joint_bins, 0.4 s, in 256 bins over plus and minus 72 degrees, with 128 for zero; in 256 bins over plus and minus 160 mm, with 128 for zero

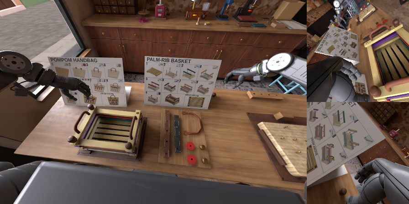R joints 105 65 -114 80 114 -47 -25, 587 -375 176, -1 1 -100, 85 52 -1, 37, tips 13 14 105, 17 64 105, 4 64 105, -11 66 103, -23 67 92. L joints 114 95 -109 113 119 -73 -54, 383 362 213, 0 0 -100, -36 93 0, 38, tips 12 -14 105, 18 -65 105, 4 -65 105, -11 -65 102, -24 -66 92. Torso joints 710. Base. Camera 126 8 571, 59 6 -80, 10 -99 0

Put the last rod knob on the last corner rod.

108 115 131 97 139 139 120 118 128 128 128 128 128 128 128 128 128 128 128 128 128 128 128 128 128 128 128 128 128 128 121 128 128 128 128 128 128 128 128 128 128 128 128 128 128 128 127 128 128 128
